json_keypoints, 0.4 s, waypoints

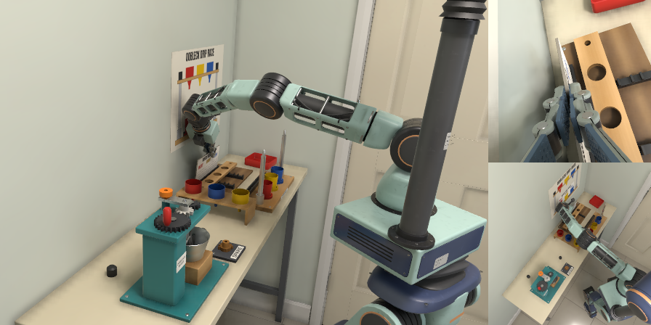R 802 49 98, 43 -51 -74, -82 -57 -9, 3. Camera -479 879 621, 74 -57 -34, -59 -81 7
{"arm": {"points": [749.6, 111.0, 186.5, 811.1, 55.7, 98.7, 792.3, 42.7, 96.7]}}

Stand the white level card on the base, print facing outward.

{"arm": {"points": [719.1, 89.7, 227.0, 777.9, 32.9, 138.6, 761.5, 21.5, 137.2]}}
